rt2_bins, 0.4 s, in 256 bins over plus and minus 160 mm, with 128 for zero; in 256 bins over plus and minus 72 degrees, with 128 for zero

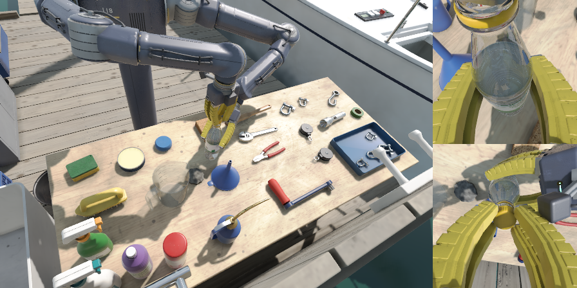R 523 263 1123, 0 0 -100, -34 94 0, 18. L 532 256 998, 63 -59 -50, -68 -73 0, 57. Camera 1052 39 1748, -54 24 -80, 25 96 12

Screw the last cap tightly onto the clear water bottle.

0 128 128 125 128 128 128 231 128 128 128 128 128 128 133
